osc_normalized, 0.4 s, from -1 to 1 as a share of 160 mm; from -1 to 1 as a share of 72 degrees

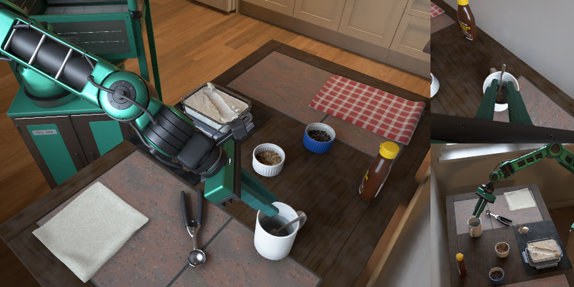R 880 561 918, 10 69 -72, 99 -14 0, 20. Camera 1277 411 1506, -70 6 -71, 9 100 0

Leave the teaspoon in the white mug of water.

[-0.018, -0.123, 0.290, 0.001, -0.002, -0.003, -0.25]
